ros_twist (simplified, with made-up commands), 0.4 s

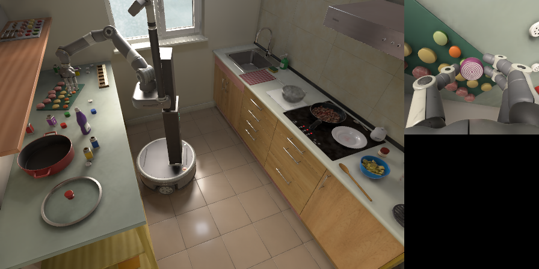R 712 -110 92, 13 12 -99, -59 81 2, 51, tips 0 -37 175, 30 32 177, 0 37 178, -30 106 171. Base. Camera -294 1589 1122, -3 -73 -68, -100 4 0

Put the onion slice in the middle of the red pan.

twist: {linear: {x: -0.034, y: 0.229, z: 0.026}, angular: {x: 0.10, y: -0.11, z: 0.01}}
gripper: {position: 0.036}
thumb: {thumb_x: 0.000, thumb_y: 0.000, thumb_z: 0.000}
index: {index_x: 0.000, index_y: 0.000, index_z: 0.000}
middle: {middle_x: 0.000, middle_y: 0.000, middle_z: 0.000}
ring: {ring_x: 0.000, ring_y: 0.000, ring_z: 0.000}
cmd_vel: {linear: {x: 0.000, y: 0.000}, angular: {z: 0.000}}
